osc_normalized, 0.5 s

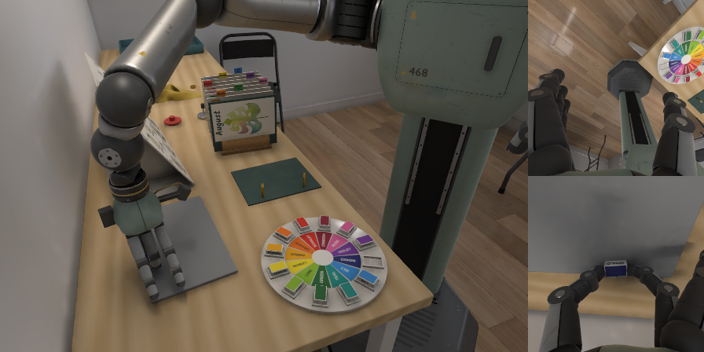R 628 -368 28, 1 0 -100, 40 91 0, 28, tips 0 -24 145, 23 102 129, 0 22 147, -23 102 129. L 443 199 319, 0 0 -100, 0 -100 0, 126, tips 0 76 145, 23 -74 147, 0 -74 147, -23 -74 147. Base. Camera 886 87 515, -68 -48 -56, -56 83 -3

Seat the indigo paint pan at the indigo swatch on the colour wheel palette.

[-0.032, 0.049, 0.156, 0.001, 0.001, 0.063, 0.82, 0.000, 0.030, -0.004, 0.000, -0.062, 0.048, 0.000, -0.031, -0.009, 0.000, -0.063, 0.049, 0.000, 0.000, 0.000, 0.000, 0.000, 0.000, -1.00, 0.000, 0.000, 0.000, 0.000, 0.000, 0.000, 0.000, 0.000, 0.000, 0.000, 0.000, 0.000, 0.000, 0.000, 0.000]
